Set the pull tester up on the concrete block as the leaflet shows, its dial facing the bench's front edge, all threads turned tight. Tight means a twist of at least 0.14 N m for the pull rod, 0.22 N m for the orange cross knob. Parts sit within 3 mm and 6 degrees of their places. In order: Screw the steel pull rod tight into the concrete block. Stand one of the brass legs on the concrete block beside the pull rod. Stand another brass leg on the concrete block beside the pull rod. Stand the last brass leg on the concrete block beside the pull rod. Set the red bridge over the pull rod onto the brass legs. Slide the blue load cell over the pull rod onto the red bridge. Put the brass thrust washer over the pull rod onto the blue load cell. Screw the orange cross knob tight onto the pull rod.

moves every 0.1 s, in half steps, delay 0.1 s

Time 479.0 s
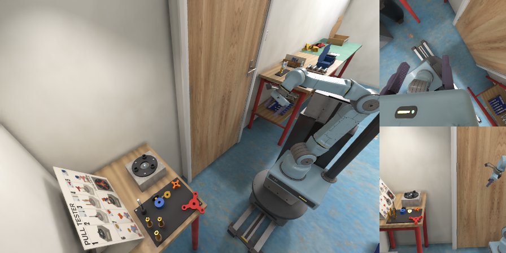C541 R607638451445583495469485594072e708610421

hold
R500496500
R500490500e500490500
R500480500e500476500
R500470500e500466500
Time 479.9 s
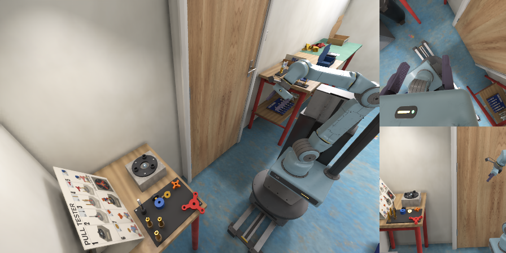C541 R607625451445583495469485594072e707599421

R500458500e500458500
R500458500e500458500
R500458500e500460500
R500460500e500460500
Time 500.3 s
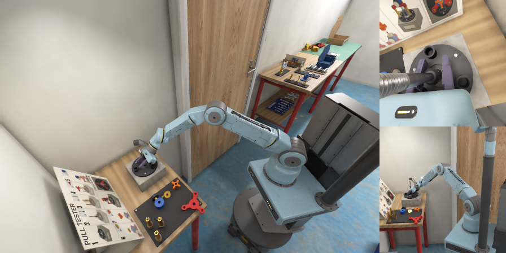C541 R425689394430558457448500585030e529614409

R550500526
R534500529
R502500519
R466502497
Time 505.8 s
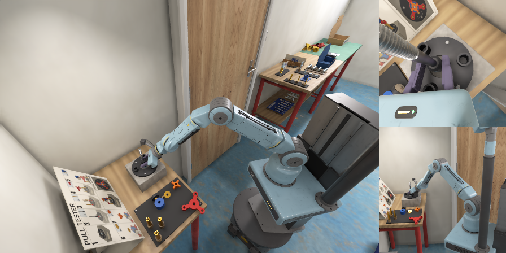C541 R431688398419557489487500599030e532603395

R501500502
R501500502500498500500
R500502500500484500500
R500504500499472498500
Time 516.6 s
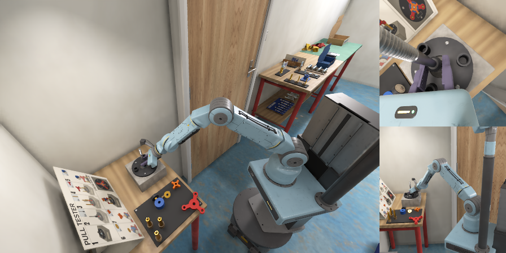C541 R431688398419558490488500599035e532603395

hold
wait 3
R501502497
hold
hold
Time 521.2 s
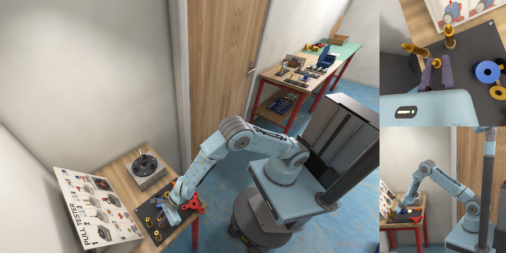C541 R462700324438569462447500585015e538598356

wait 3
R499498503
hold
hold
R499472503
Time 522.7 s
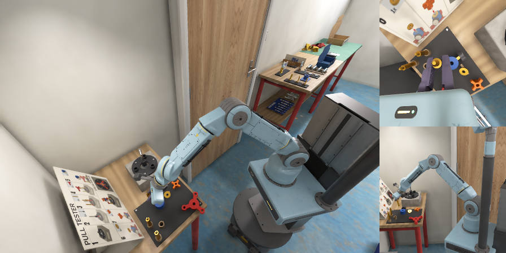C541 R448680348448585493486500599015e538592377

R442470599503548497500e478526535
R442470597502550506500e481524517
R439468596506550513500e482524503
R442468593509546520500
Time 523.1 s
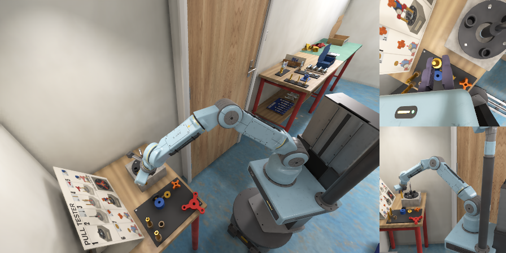C541 R435673370447584515525498597015e534598383

R446470586511544526500
R455480572512536528500
R462492558510528524500
R477510534506518515500
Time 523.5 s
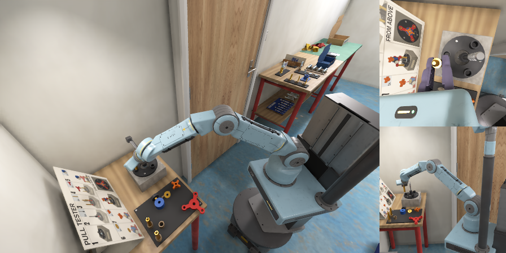C541 R425668387440571537551499586015e531603377

R489522516503508507500
R497520503
R500510500503500501500
hold
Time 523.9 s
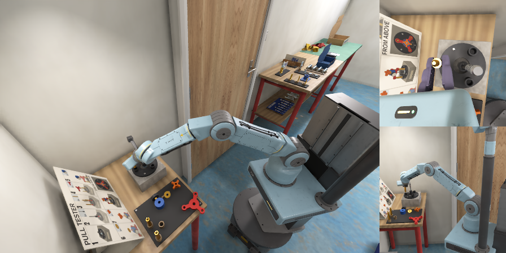C541 R423672389440569540555499584015e529606375

hold
R500500500
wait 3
R502506499
R502512499
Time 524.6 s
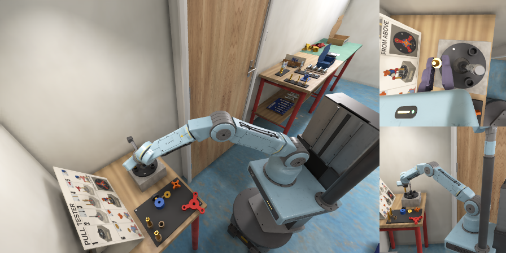C541 R423672389439568541555499584015e529606374

R502514499
R502514499
R502516499
R500518500
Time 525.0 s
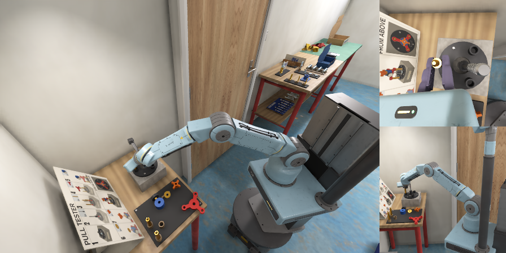C541 R424676389439568541555499584015e529607374

R500520500
R500518500
R500510500
R500504500
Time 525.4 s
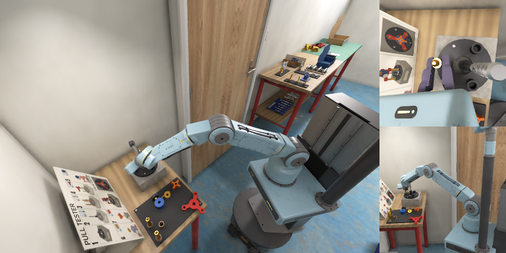C541 R424680389439568541555499584015e528609373

hold
hold
R500504500500500500510
R500502500
hold
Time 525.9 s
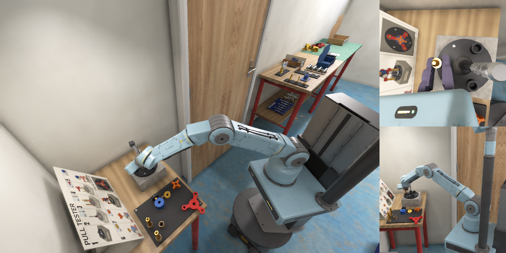C541 R424680389439568541555499584022e528609373

hold
hold
R503498503
R510494502
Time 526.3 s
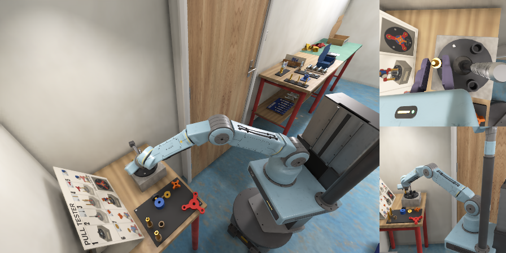C541 R424680389439568541555499584025e528609373

R522480491
R535464474500496500500
R550458448499484498500
R560462426499468498500
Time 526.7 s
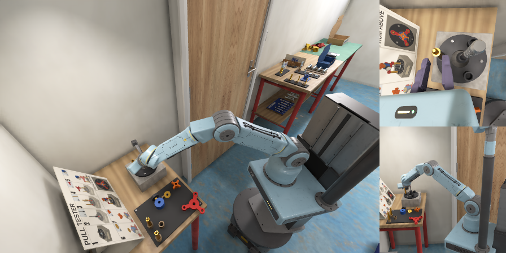C541 R431673383437569537550499587025e534598370

R558478412501454497500
R551496406500446496500
R547508406499444494500
R547512406500442496500
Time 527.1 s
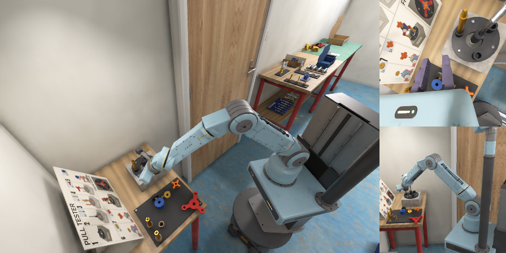C541 R443671364430570512514498599025e544587366

R548516405500442496500
R549520407500444496500e524494444
R549526407498442496500e517500449
R550532404498442496500e504504474
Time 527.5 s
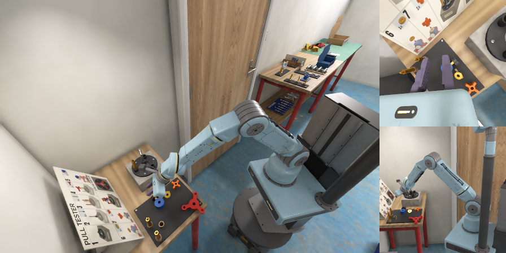C541 R454675342434572481470498595025e549585356

R551544411500444496500e492512491
R550552409500444496500
R541556417500452496500
R524554435498462496500
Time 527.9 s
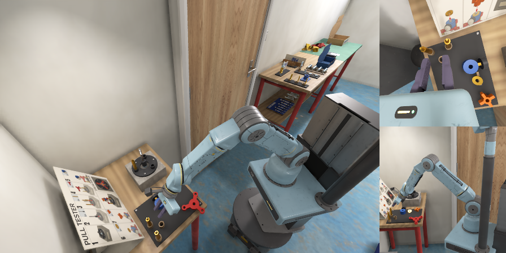C541 R464685323449574457435500576025e546589354

R506544454499478498500
R493532473500492500500
R493520483
R497510493
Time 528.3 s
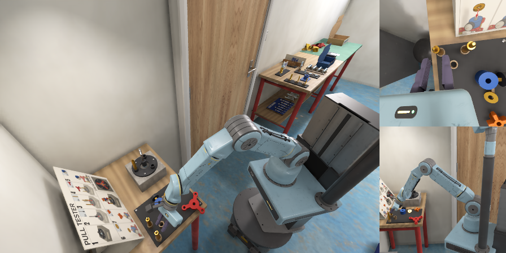C541 R464693316454575452427500569025e542595352

R498502496
hold
hold
hold
R490516491
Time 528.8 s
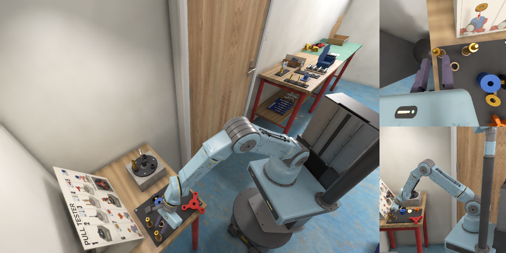C541 R464693315454575452428500569025e541595351

R481530480500498500494
R482534477
R488524481
R494512487
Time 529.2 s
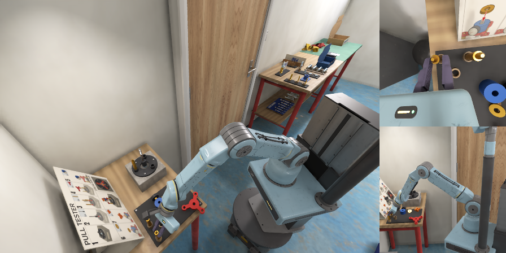C541 R460699312455575451427500568019e538602349

R498506496
hold
R499500503500500500481
R500500500
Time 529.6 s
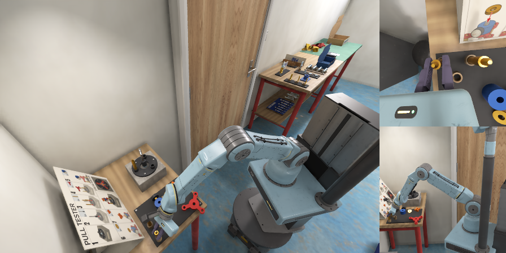C541 R460700311455575451427500568019e537603348

hold
hold
hold
hold
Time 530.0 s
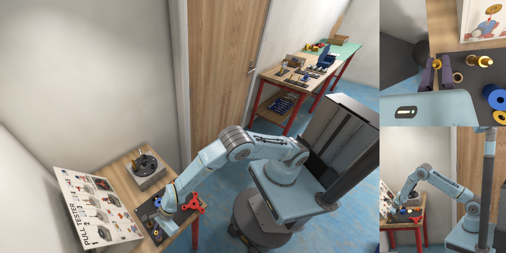C541 R460700310455575451427500568015e538603348

R498470501
R501442506
R502426534500502500500
R502430566500506500500
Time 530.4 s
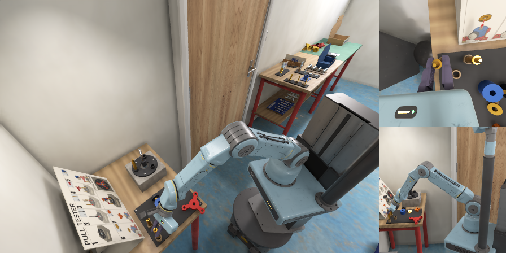C541 R460690313455575451427500569015e541596350

R504446596500508500500
R506468611500508500500
R499478620500508500500
R492478619500508500500
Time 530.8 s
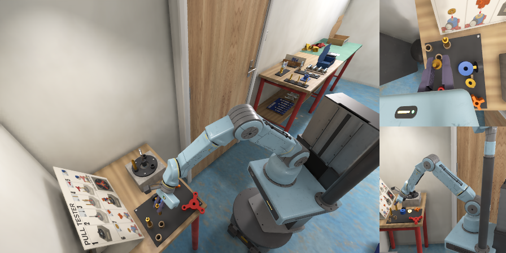C541 R461681337451575454432500573015e545587362

R483478618500508500500
R475478615500508500500
R467478616500508500500
R463478612500508500500
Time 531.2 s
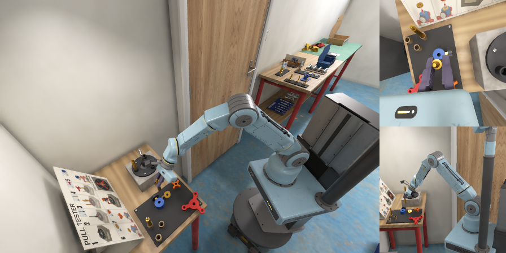C541 R456676363449575457436501577015e544586374

R459478611500510500500
R454478611500510500500
R449478609500508500500
R447478604500508500500
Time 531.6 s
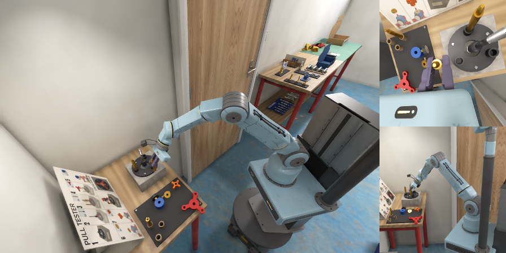C541 R446672387447575461442501581015e539591384

R441478601500510500500
R443482590500508500500
R450496565501506502500
R458510540501504502500
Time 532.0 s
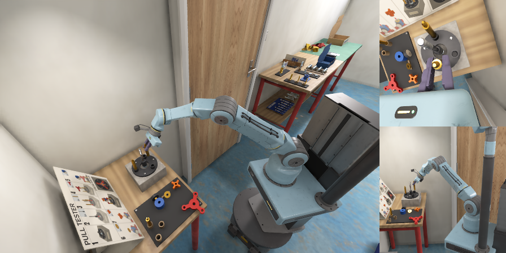C541 R434669407444575464447501585015e532602393

R467520514
R473522503
R486514497
R495506498
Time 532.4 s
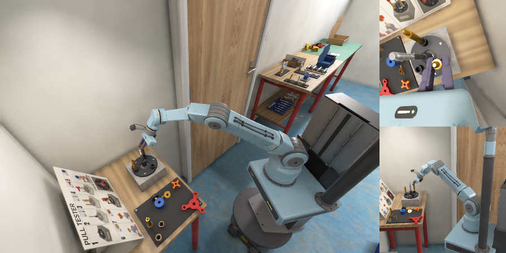C541 R428673409444575465447501585015e528610395

R499502498
hold
R500500500
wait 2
R502506499500502500500
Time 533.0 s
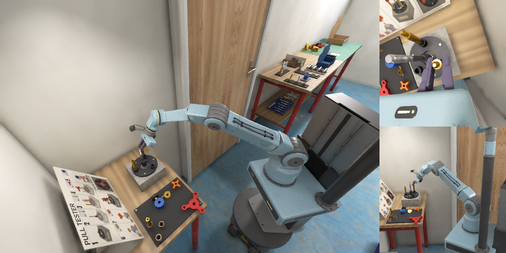C541 R428673409444575465447501585015e528610395

R504514498501502502500
R502518499
R500518500
R500522500
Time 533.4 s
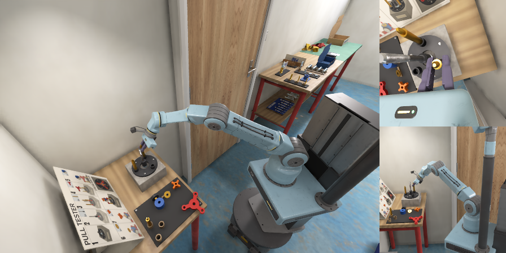C541 R428677408443575465448500585015e528611394

R502524499
R502516499
hold
R500504500
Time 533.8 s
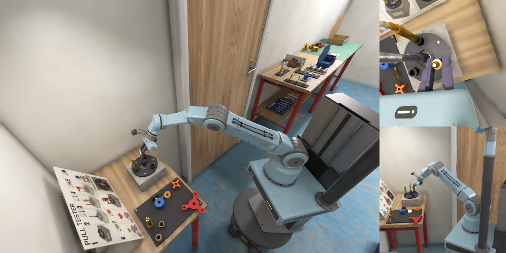C541 R429680408443574465448500585015e527612395

hold
R500504500500500500510
R500504500500500500504
R499502503500500500510
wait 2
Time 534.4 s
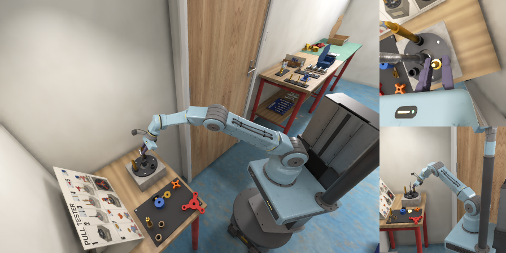C541 R429680409443574465448500585021e527612395

hold
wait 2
R499498503
R503494507
R516478513
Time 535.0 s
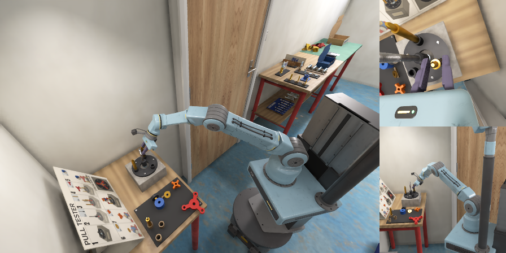C541 R429680409443574465448500585025e527612396

R533462512500498500500
R556462484500492500500
R569478448498486501500
R566498415498482501500
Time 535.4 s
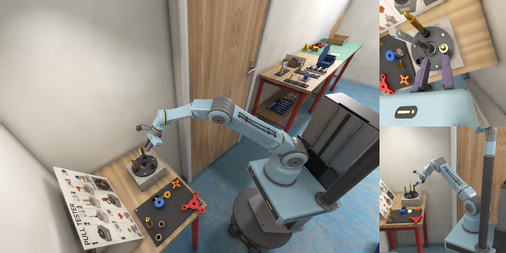C541 R440673405444574462443500582025e535598394

R555520400498480501500
R545528387496478502500
R538528386496478502500
R531530384498478501500
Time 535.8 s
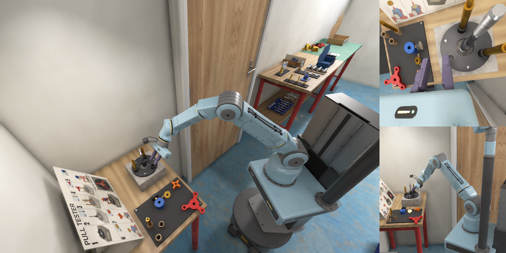C541 R450678382450572452431501572025e538592388

R524528383498478501500e494504457
R518528385496478502500
R511528384496478502500
R503528381496478502500
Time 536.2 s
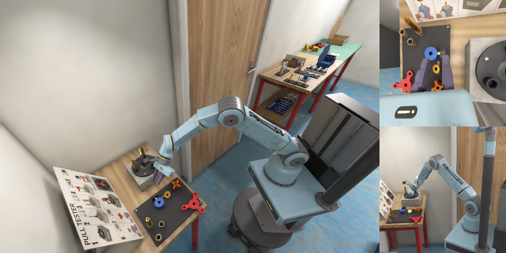C541 R454684356458570443420501560025e537594379

R496528384497480503500
R490528402499484503500
R488528422498488501500
R487526445
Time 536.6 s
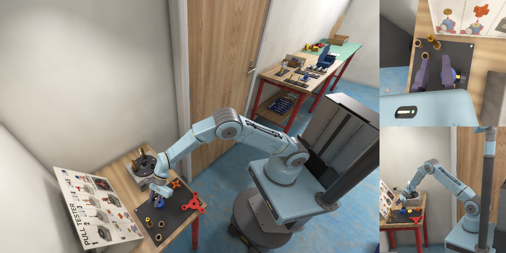C541 R452690334465569437413500549025e532602370

R489526464500498500500
R492516482
R497508493
hold
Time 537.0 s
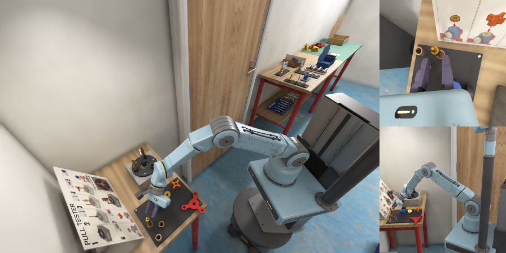C541 R450694329465569436412500548025e530606367

R499500498
hold
R500500500
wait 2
R494514487500498500500
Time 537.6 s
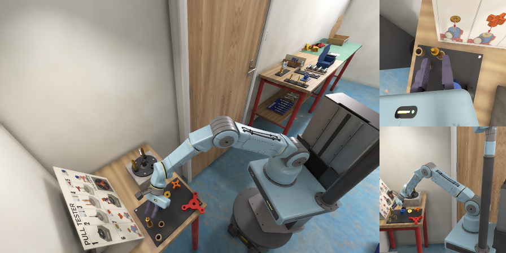C541 R450694329465569436412500548025e530606366

R489526474500498500494
R489530470
R494520476
R499512487
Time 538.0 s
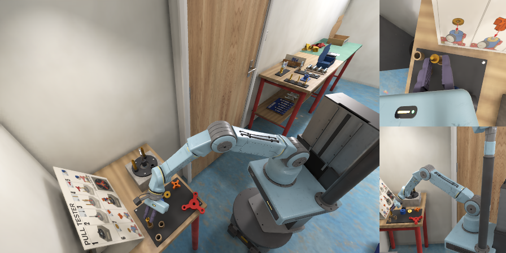C541 R448699324466569436412500547019e528612363

hold
hold
R500500500498500501481
hold
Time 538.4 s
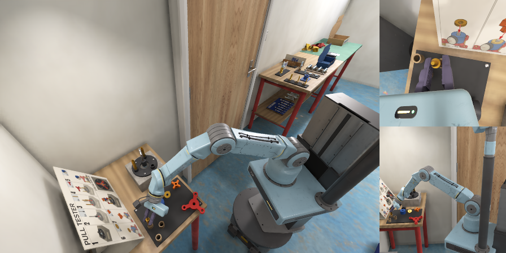C541 R448700323466568436412500547017e528612363

hold
hold
hold
hold
R500472500
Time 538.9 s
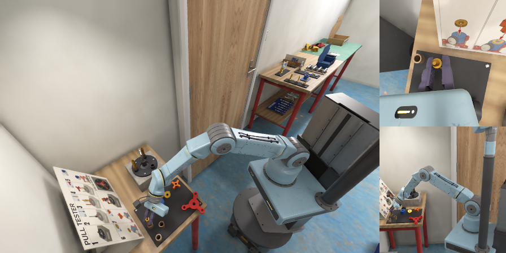C541 R449700323466568435412501547015e528612364

R499444507
R498424531500508500500
R494422561502516499500
R491434591500522500500
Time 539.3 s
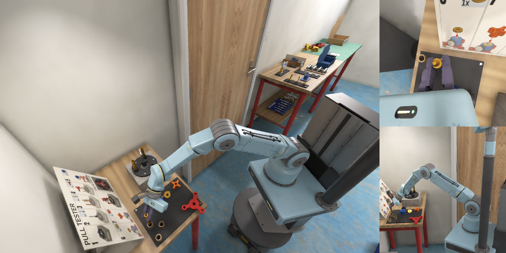C541 R448688327463569437414501551015e533602366

R490456609500528500500
R489466620500530500500
R491466617500530500500
R490468620500530500500
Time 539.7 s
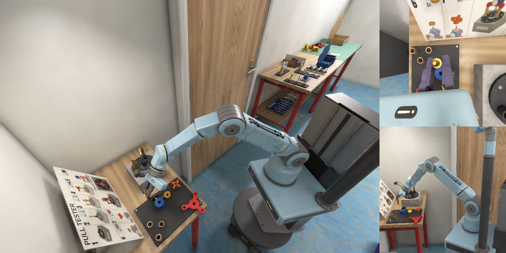C541 R446678351451569446426500568015e537594375

R491466617498530501500
R490466620501530502500
R491468617500530500500
R491480595500524500500
